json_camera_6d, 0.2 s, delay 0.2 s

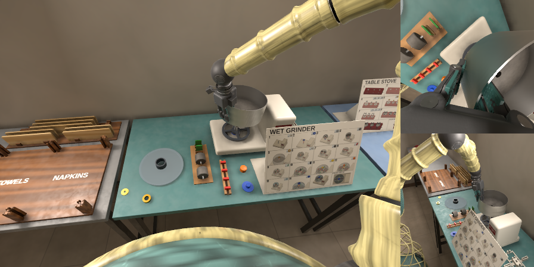R 120 -87 813, 18 55 82, 73 -63 27, 19. Base. Camera 1614, 0 -69 -73
{"arm": {"position": [0.120, -0.087, 0.813], "rotation": [-0.659, -0.549, 0.513, 0.731, -0.629, 0.266], "gripper": 0.019}, "base": [0.000, 0.000, 0.000]}

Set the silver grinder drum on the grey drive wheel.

{"arm": {"position": [0.117, -0.085, 0.812], "rotation": [-0.660, -0.553, 0.508, 0.713, -0.674, 0.193], "gripper": 0.000}, "base": [0.000, 0.000, 0.000]}
